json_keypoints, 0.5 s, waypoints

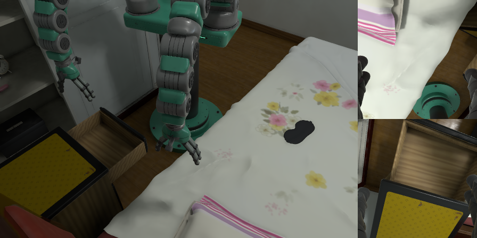R 657 -189 313, 0 0 -100, -10 100 0, 126, tips 0 -75 146, 12 74 147, -12 74 147. L 737 321 272, 0 0 -100, 10 -100 0, 126, tips 0 75 145, 12 -74 147, -12 -74 147. Camera 1240 606 1037, -61 -33 -72, -44 90 -4
{"right": {"points": [657.3, -189.1, 432.9, 664.5, -261.8, 312.9, 650.0, -116.4, 312.9], "thumb": [0.0, -74.9, 145.6], "index": [11.5, 73.6, 146.8], "middle": [-11.5, 73.6, 146.8]}, "left": {"points": [737.2, 321.3, 392.2, 744.4, 248.6, 272.2, 729.9, 394.0, 272.3], "thumb": [0.0, 75.2, 145.4], "index": [11.5, -74.1, 146.5], "middle": [-11.5, -74.1, 146.5]}}

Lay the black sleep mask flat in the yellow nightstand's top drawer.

{"right": {"points": [672.0, -212.1, 432.4, 679.2, -284.8, 312.4, 664.7, -139.4, 312.4]}, "left": {"points": [702.0, 349.8, 389.6, 708.2, 287.5, 269.6, 695.8, 412.2, 269.6], "thumb": [0.0, 61.1, 145.7], "index": [11.5, -59.8, 146.8], "middle": [-11.5, -59.8, 146.8]}}
